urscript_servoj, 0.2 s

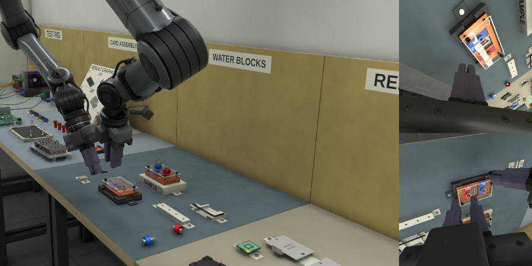R joints 22 44 -80 118 -35 -48 -64, 234 -62 137, 13 36 -93, -9 93 35, 18. L joints 27 41 -95 107 -13 -38 -28, 231 41 79, 16 -44 -89, 64 -64 43, 2. Torso joints 646. Base. Camera -278 -1084 505, 59 76 -25, 79 -61 3
servoj([0.3855, 0.7761, -1.3890, 2.0562, -0.6087, -0.8332, -1.1249]) # right
rq_move(205) # right
servoj([0.4703, 0.7149, -1.6622, 1.8647, -0.2227, -0.6629, -0.4844]) # left
rq_move(249) # left
set_torso([0.646])
set_base([0.000, 0.000, 0.0000])

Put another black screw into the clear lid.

servoj([0.3156, 0.7986, -1.4644, 2.0477, -0.2019, -0.6832, -1.4590]) # right
servoj([0.3898, 0.7762, -1.6113, 1.8803, -0.0878, -0.5148, -0.3171]) # left
rq_move(255) # left
